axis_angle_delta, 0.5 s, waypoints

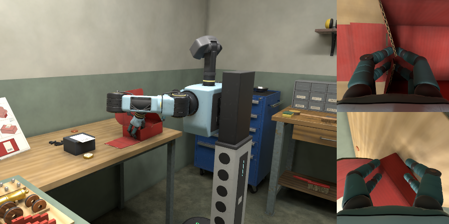R 515 -123 81, 49 50 -72, -58 -43 -69, 51, tips 18 -34 131, 19 34 131, -19 34 131, -19 -34 131. L 478 101 25, 36 -4 -93, 4 -100 6, 0, tips 18 10 130, 19 -6 130, -19 -10 127, -19 4 127. Base. Camera -563 1151 508, 59 -78 -22, -80 -60 2

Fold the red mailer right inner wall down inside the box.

right position: -1.8 3.3 0.0; rotation: -0.42 -0.43 0.80 58.2; gripper: 5.1; thumb: 0.0 0.0 0.0; index: 0.0 0.1 0.0; middle: 0.0 0.0 0.0; ring: 0.0 0.0 0.0
left position: 0.2 0.1 -0.5; rotation: -0.06 1.00 -0.05 0.5; thumb: -0.1 -0.6 -0.2; index: 0.0 0.9 -0.4; middle: 0.0 1.3 -0.6; ring: 0.0 -1.2 -0.6
base: 0.0 0.0 0.0
